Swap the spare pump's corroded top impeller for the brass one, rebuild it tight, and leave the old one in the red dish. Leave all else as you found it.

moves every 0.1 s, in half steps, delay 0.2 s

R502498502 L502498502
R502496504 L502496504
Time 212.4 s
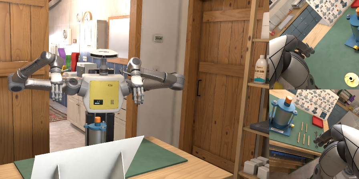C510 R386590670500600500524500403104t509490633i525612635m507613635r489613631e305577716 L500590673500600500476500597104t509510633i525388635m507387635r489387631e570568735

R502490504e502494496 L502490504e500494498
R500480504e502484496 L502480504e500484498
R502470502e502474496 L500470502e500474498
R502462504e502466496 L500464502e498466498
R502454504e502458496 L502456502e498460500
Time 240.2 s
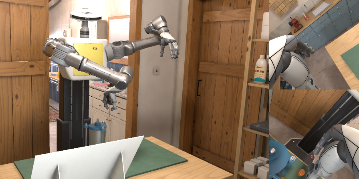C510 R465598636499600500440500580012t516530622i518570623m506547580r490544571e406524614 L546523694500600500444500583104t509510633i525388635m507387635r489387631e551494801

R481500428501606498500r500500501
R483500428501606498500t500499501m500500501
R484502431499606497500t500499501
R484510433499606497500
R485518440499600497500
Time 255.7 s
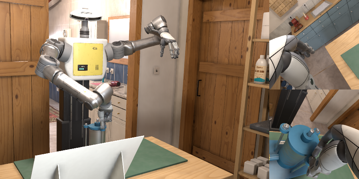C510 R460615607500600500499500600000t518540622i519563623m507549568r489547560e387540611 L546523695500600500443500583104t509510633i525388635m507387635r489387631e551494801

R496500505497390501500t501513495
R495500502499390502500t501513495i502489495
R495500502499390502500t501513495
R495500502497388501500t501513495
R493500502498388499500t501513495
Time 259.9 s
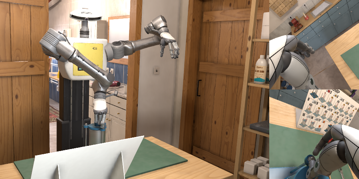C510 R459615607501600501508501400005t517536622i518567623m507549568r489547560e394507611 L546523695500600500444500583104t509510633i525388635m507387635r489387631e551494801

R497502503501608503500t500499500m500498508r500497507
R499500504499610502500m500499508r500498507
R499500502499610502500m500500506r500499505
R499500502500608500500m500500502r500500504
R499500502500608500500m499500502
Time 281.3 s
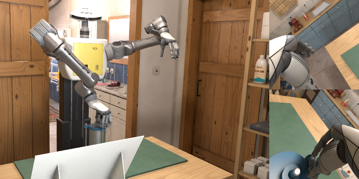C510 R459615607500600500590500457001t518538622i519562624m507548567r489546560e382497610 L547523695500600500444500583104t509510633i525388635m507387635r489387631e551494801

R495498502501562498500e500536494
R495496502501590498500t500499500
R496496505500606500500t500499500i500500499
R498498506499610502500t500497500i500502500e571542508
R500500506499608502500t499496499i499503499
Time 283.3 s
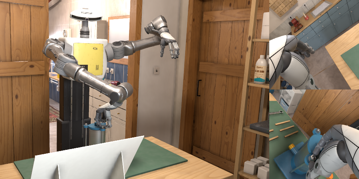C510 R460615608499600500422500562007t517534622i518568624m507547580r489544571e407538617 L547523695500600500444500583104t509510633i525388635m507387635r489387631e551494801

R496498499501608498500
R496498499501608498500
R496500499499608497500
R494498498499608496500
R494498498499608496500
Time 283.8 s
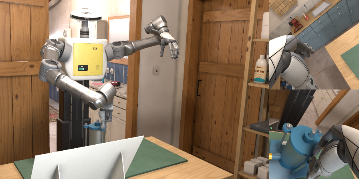C510 R460615608498600500508500600007t517534622i518568624m507547580r489544571e387545612 L546523695500600500444500583104t509510633i525388635m507387635r489387631e550494801

R494498498499604496500
R497496501499570496500
hold
R501498503499504496500
hold
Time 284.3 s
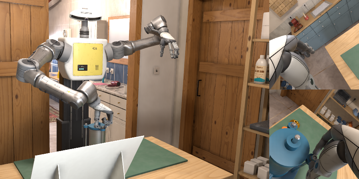C510 R459615607498600500582501558007t517534622i518568624m507547580r489544571e362545610 L546523695500600500444500583104t509510633i525388635m507387635r489387631e551494801

Rt500501500i500499500
Rt501504500i501495500
hold
R497498501t501504500i501495500
Rt501504500i500498500
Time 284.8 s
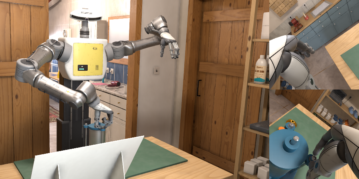C510 R460615607500600500583500556006t517535622i518567624m507547580r489544571e360545610 L547523694500600500444500583104t509510633i525388635m507387635r489387631e551494801

Rt500501500i500498499
Rt500504499i500495498m500500498r500500499
Rt500507497i501493496m500500496r500500497
R497498501500498500500t500507497i501493496
R497498501500480500500t500508498i501492497m500500497r500500497
R499498502500454500500t500508498m500500497r500500497
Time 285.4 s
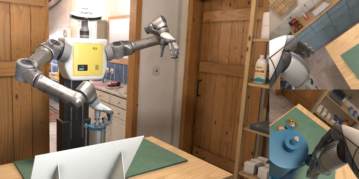C510 R460615607500600500583500556001t518538622i519563623m507547577r489544569e361545610 L546523695500600500444500583104t509510633i525388635m507387635r489387631e551494801

R499498502500424500500t500507498m500500497r500500497
R499498502500400500500t500507497m500500497r500500497
R501498504499386502500t500507497m500500497r500501497
R501498504497384501500
R501498504497384501500t500507498m500500497r500501497
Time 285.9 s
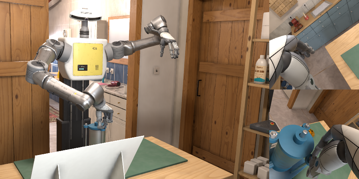C510 R460615607501600500536499593000t518539622i519563624m507547573r489544565e374547610 L546523695500600500444500583104t509510633i525388635m507387635r489387631e551494801

R498498506499382502500
R498496506499382504500
R498496506497382503500t500507498m500501498r500501499
R499498504497384503500t500507497
R497498503497382501500t500507497r500502499
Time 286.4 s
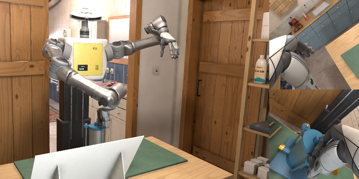C510 R460615608501600501437500578000t518538622i519562624m507547569r489545561e401541615 L546523695500600500444500583104t509510633i525388635m507387635r489387631e551494801

R497496503497382501500t500507497m500501499
R497496503497382501500t500507498
R497498503497384501500t500507498
R497498503499384502500t500507498
R497496503499382502500t500506498
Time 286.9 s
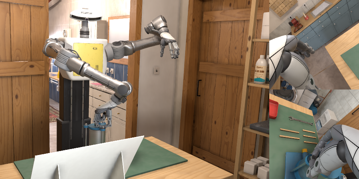C510 R460615608501600500401501484001t518539622i519563624m507549567r489547560e409530617 L546523695500600500444500583104t509510633i525388635m507387635r489387631e551494801

R496496501500382500500t500506498
R496498501498382499500t500506498i502491496
R496498501498384499500t500506498
R496498501500384500500t500506498
R497498501501384498500t499507498
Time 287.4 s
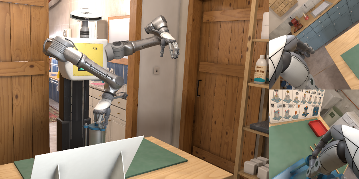C510 R459615608500600500455500411001t518539622i519563624m507549567r489547560e403516613 L547523695500600500444500583104t509510633i525388635m507387635r489387631e551494801

R497498501501382498500t499507498e429458485
R497496501501382498500t499507498
R497498501503384499500t500507498
R497498501503388499500t500507497e475452504
R497492501501424496500t500507497
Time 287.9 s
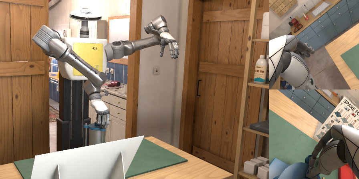C510 R459615607499600499563500422001t518538622i519563624m507549567r489547560e386504609 L546523695500600500444500583104t509510633i525388635m507387635r489387631e551494801

R497486501501468496500t500507498
R497486503t500507498
R497484503t500507498
R495478502t500507498
R496472501t500507498
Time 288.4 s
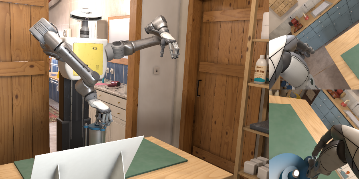C510 R460613607500600500590500457001t518538622i519562624m507549567r489547560e382496610 L547523695500600500444500583104t509510633i525388635m507387635r489387631e551494801

R496478501t500507498
R497488501t500507497
Rt500507497
Rt500507498
R496498501t500507498
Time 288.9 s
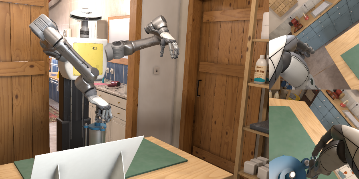C510 R459608607500600500590500456001t518538622i519562624m507549567r489547560e382491611 L546523695500600500444500583104t509510633i525388635m507387635r489387631e551494801

R494480500500508500500t500507498
R485460499500518500500t500507498
R458458494500534500500t500507498
R426470487500552500500t500508498e437494497
R401486480500564500500t500508498
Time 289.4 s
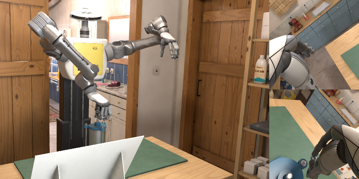C510 R458603607500600500586500449001t518538622i519562624m507549567r489547560e380488612 L547523695500600500444500583104t509510633i525388635m507387635r489387631e551494801

R392494477500568500500t500508498
R390502476499570502500t500508497
R392506476501570503500t500508497e458510500
R393520479501572503500t500508497
R401534480499570502500t500507498
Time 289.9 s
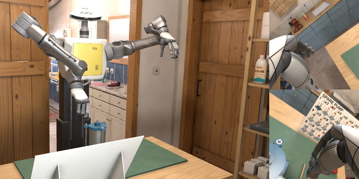C510 R432601601501600500543500410001t518538622i519562624m507549567r489547560e361489611 L546523695500600500444500583104t509510633i525388635m507387635r489387631e551494801

R415560483499570502500t500507498
R429580485499572502500t500507498
R446596490499572502500t500508497
R460604492499570502500t500508497e553590483
R468606495499570502500t500508497
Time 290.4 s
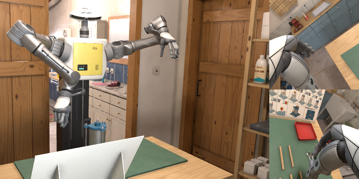C510 R410615596501600500481501402001t518538622i519562624m507549567r489547560e355500609 L546523695500600500444500583104t509510633i525388635m507387635r489387631e551494801

R472604496499568502500t500507498i501493497
R473594499499562502500t500507498
R475580498499554502500t500507498
R480558497500540500500t500507497
R485538499500526500500t500507497
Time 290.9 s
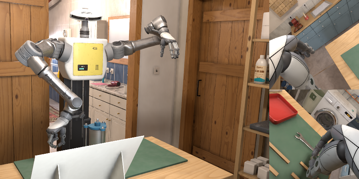C510 R403641594500600500429500430001t518538622i519562624m507549567r489547560e366524606 L546523695500600500444500583104t509510633i525388635m507387635r489387631e551494801

R491518501500512500500t500507497
Rt500507498
Rt500507498
Rt500507498
Rt500507498
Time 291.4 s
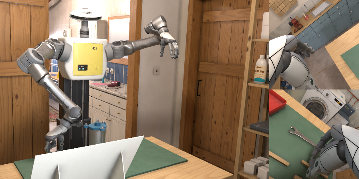C510 R401648594499600500418500443001t518538621i519562624m507549567r489547560e367533607 L546523695500600500444500583104t509510633i525388635m507387635r489387631e551494801

Rt500507498
R500500500t500507498
Rt500507498
Rt500507498
Rt500507498
Rt500507497
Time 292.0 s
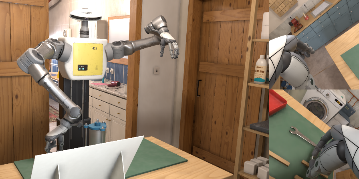C510 R401648594499600500418500442001t518538622i519562624m507549567r489547560e368533607 L546523695500600500444500583104t509510633i525388635m507387635r489387631e551494801

Rt500507497
R497506501t500507498
R496524505499500497500t500507498
R495536507t500507498
R496532505t500507498
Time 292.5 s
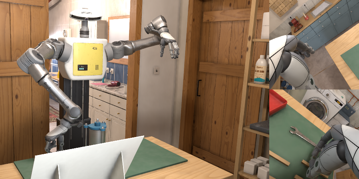C510 R401649594499600500418500442001t518538621i519562624m507549567r489547560e368533607 L546523695500600500444500583104t509510633i525388635m507387635r489387631e551494801

R497522501t500507498
R498516499t500507498
R497512501t500507498
Rt500507498
R497500501t500507497
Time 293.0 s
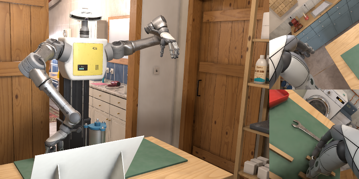C510 R400656594500600500418500442001t518538622i519562624m507549567r489547560e369539608 L546523695500600500444500583104t509510633i525388635m507387635r489387631e551494801

Rt500507498
Rt500507498
Rt500504499i501496498
Rt500501500i500499500
Rt500499500i500501500
